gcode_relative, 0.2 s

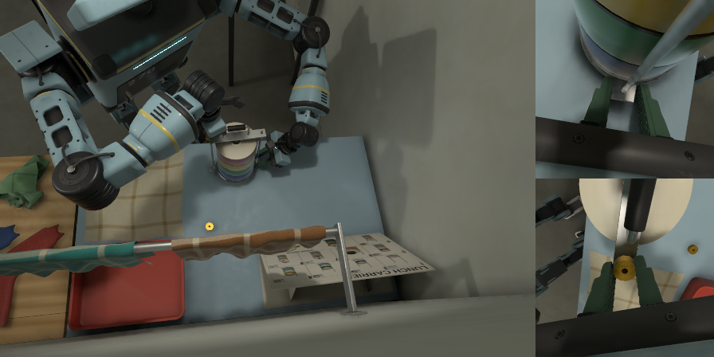R 378 -22 247, 0 1 -100, 98 -19 0, 23. L 463 108 20, -36 -54 -77, -83 55 0, 28. Base. Camera 762 -284 1106, -20 32 -93, 69 72 10

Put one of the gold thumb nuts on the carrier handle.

T1 G91 G1 X0.0 Y0.0 Z-0.8 A0.0 B0.0 C0.0 S12.1
T2 G91 G1 X0.0 Y0.0 Z0.0 A0.0 B0.0 C0.0 S0.9
